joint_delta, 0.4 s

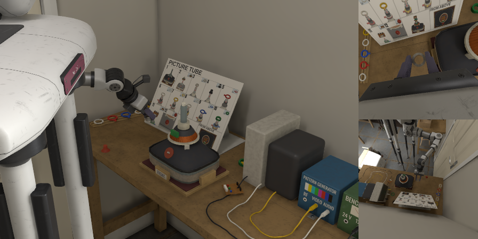R joints -37 93 96 114 113 51 -40, 763 -254 924, 43 -45 -78, -72 -69 0, 35. Torso joints 641. Base. Camera -714 -422 1635, 90 3 -44, 4 -100 0

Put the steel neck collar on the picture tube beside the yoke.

R537576416530424566445496
